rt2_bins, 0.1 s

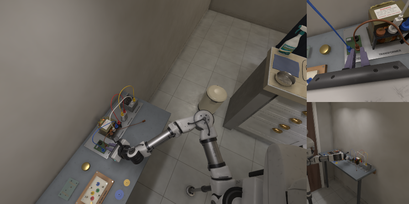R 847 -62 56, 78 -6 -62, -8 -100 0, 15. Base. Camera 575 115 960, 15 -53 -84, -92 -38 7

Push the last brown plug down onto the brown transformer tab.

0 119 125 133 121 141 135 214 128 128 128
